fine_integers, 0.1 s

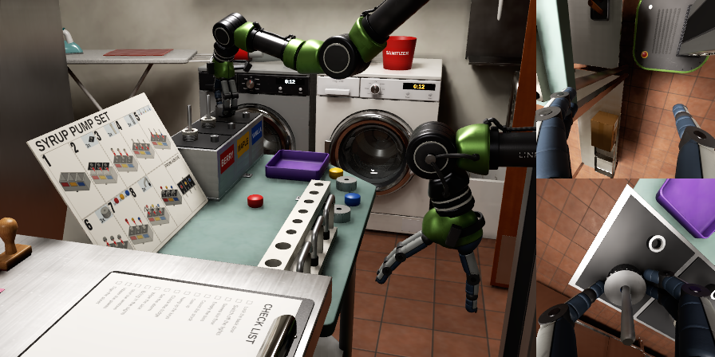R 698 -483 958, -1 1 -100, -63 77 2, 50, tips 0 -35 145, 12 32 146, -12 33 146. L 130 218 846, 25 0 -97, -97 3 -25, 126, tips 0 75 145, 12 -74 147, -12 -74 147. Base. Camera 181 1076 1340, 23 -91 -34, -97 -24 -1
69787,-48302,95765,10529,-29549,-270,5030,0,-3494,14467,1151,3240,14604,-1151,3250,14622,12984,21819,84622,-20553,21124,-2637,12610,0,7520,14543,1151,-7403,14656,-1152,-7403,14656,0,0,0

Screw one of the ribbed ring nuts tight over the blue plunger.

69937,-48474,95749,14086,-28111,-13,2848,0,-694,13667,1152,1140,14104,-1152,1150,14122,12999,21821,84610,-20557,21128,-2635,12610,0,7519,14543,1151,-7410,14652,-1151,-7410,14652,5,10,1
